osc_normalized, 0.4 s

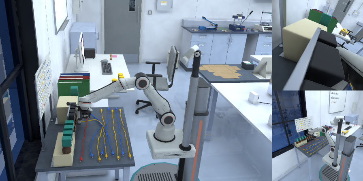R 717 -112 37, 24 -3 -97, -12 -99 0, 0, tips 18 52 153, 26 82 156, 9 64 89, -14 59 80, -31 59 72. Base. Camera 559 1735 1109, -14 -91 -40, -99 13 4

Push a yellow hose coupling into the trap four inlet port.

[-0.093, -0.013, 0.153, 0.019, 0.004, -0.044, 0.94, 0.011, -0.016, 0.000, -0.006, 0.014, -0.001, 0.000, -0.007, 0.031, 0.002, -0.004, 0.013, 0.003, -0.011, 0.018, -0.003, 0.000, 0.000]
